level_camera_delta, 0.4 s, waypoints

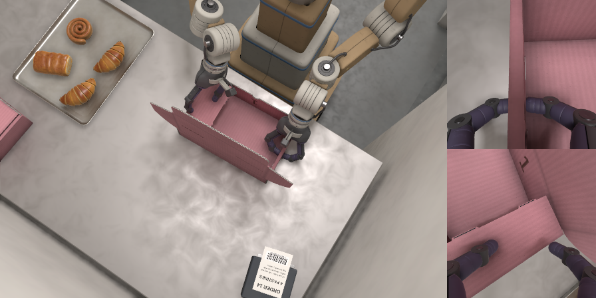R -61 1249 403, -21 91 -36, -78 -38 -50, 65, tips 0 -38 144, 0 43 146. L 154 1351 276, -24 85 -48, -87 2 49, 4, tips 0 11 129, 0 -10 130. Base. Camera 1360, -1 98 22, 100 1 0

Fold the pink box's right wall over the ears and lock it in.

R473514513478592465508t500492500i500500500 L500506501499500500496t500485489i500524481 B500500500
